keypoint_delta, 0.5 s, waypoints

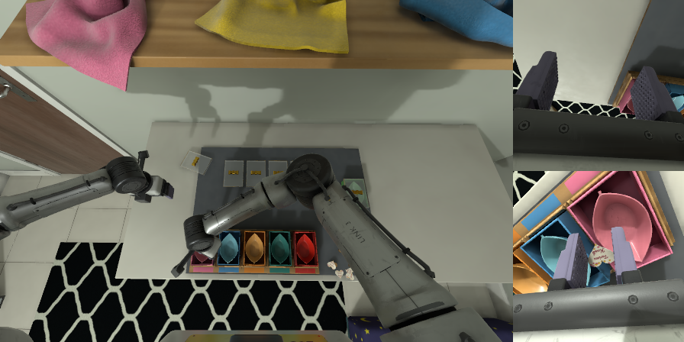R -166 729 -3, -6 96 -26, -91 6 42, 29. L -335 655 177, 0 100 0, 100 0 -1, 81. Base. Head 0 69. Camera 823, 0 93 36, 100 0 0

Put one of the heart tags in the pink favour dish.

R473516505499500499501495477 L500500500500500500500500500 B500500500 E500500
